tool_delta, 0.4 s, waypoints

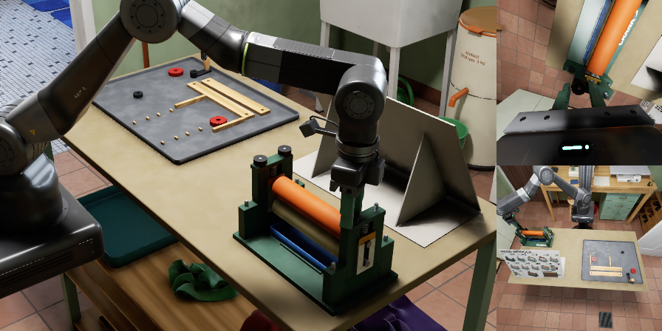R 168 704 1008, -1 100 0, 44 0 90, 35. Base. Camera 890, -1 51 86, 100 1 0

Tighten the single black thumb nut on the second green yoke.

R501500500500500500465 B500500500
